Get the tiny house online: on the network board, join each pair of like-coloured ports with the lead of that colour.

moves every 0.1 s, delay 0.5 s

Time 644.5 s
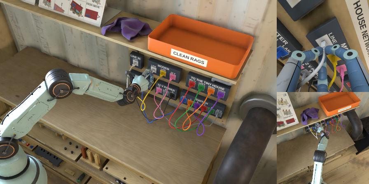C544 R520752549551511585577451460002t500493647i511507646m494503647e420699470

R508497518
R508497519
hold
hold
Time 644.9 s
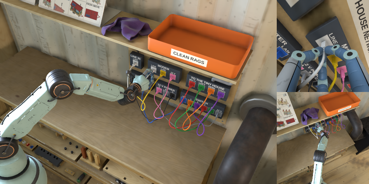C544 R520753550551511585578451460002t500493647i511506645m494503647e420700470

hold
R504499510t500524484i473484479m529485474
R501500502500500500500t500508492i487492490m513494488
R499500499t500486499i507504499m490507498
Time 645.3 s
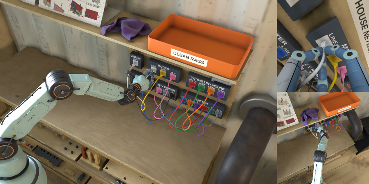C544 R520753550551511585577451460002t500493647i511506645m494502647e421701471

R498500498t500478500i515509501m481513500
R494498490t500476502i517510503m478514502
R491495483t500486501m485509502
R487493476t500496500i505503501
R484492469
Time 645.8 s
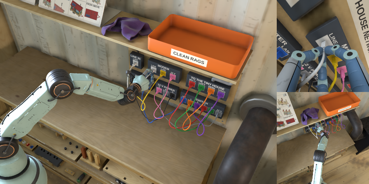C544 R520753550551511585577451460002t500493646i511506645m493502647e420699470

R481491460
R478490453t500501500m501500500
R478491450
R479492448
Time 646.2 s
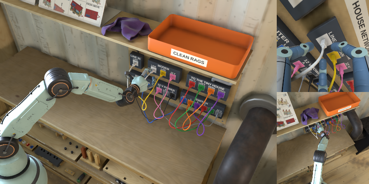C544 R518752546551511585577451460044t500469647i526515647m475515646e419697468

R480493446
R481494446
R482495448
R484495452
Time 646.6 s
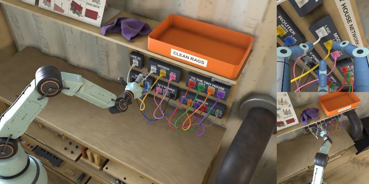C544 R510748529551511585577451460046t500469646i527516647m473516646e412687460

R486496457
R488497462
R491498469
R493499476
